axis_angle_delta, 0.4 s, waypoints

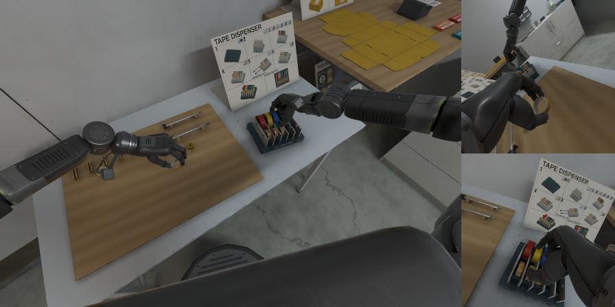R 520 -288 136, 8 33 -94, 99 11 12, 29, tips 15 16 124, 15 77 125, 7 44 73, -10 39 63, -21 39 57. L 430 80 111, -2 -33 -94, 2 94 -33, 30, tips 15 -22 124, 24 -67 126, 6 -67 125, -10 -43 56, -22 -42 51. Base. Head -13 56. Camera 64 -17 678, 53 -12 -84, -22 -97 0

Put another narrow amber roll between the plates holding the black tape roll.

right position: -1.3 8.4 0.8; rotation: 0.90 0.42 0.12 26.2; thumb: 0.0 0.0 0.0; index: 0.0 0.1 0.0; middle: 0.0 0.0 0.0; ring: 0.0 0.1 0.2; little: 0.0 0.0 0.1
left position: 2.6 -10.4 1.7; rotation: -0.73 0.10 0.68 13.0; gripper: 1.5; thumb: 0.2 -1.7 -0.4; index: -0.2 1.0 -0.2; middle: 0.0 0.8 -0.2; ring: 0.0 0.1 0.0; little: 0.1 0.1 0.0
base: 0.0 0.0 0.0
head: 0.1 0.0
